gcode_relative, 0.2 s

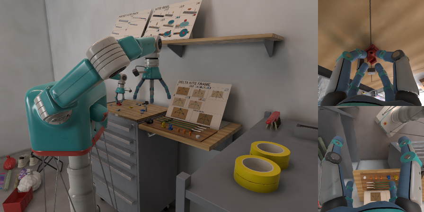R 395 -141 270, 0 0 -100, 0 100 0, 126, tips 0 -73 123, 72 0 123, 0 72 123, -72 0 123. L 88 760 53, -15 -7 -99, 78 -63 -7, 26, tips 0 22 123, 21 0 123, 0 -17 122, -20 0 123. Base. Camera 407 -978 431, 2 97 -24, 100 -2 0

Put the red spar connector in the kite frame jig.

T2 G91 G1 X0.0 Y0.0 Z0.0 A0.0 B0.0 C0.0 S32.8
T2 M100 (middle) 0.0 -2.4 1.1
